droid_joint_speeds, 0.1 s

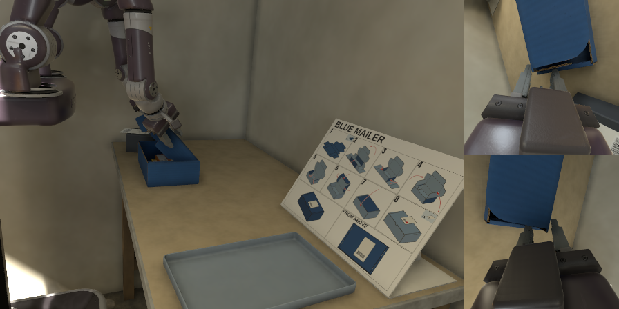R joints 7 16 51 110 -53 -42 -74, 424 -112 958, 50 48 -72, 66 33 67, 39. L joints 14 12 59 100 -73 -40 -64, 428 136 960, 45 -53 -72, -62 39 -68, 40. Torso joints 783. Base. Camera 168 -1147 1235, 39 87 -29, 92 -38 8

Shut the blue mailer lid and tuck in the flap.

[0.07, 0.16, 0.37, -0.17, 0.28, -0.35, -0.49, 0.59, 0.07, 0.06, 0.41, -0.18, 0.37, -0.20, -0.56, 0.58, 0.000, 0.000, 0.000, 0.00]
